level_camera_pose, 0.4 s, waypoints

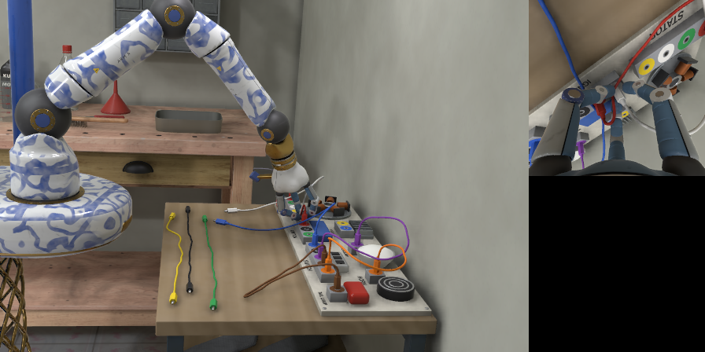R 121 516 1507, 33 90 27, 72 -43 54, 15, tips 0 -11 143, 16 9 146, -16 8 146. Base. Camera 562, 2 27 96, 100 -6 0
R530629627533590527572457554015t500500500i500500500m500500500 B500500500

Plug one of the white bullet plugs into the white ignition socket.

R530629627533590527572457554032t500480506i502502500m498502500
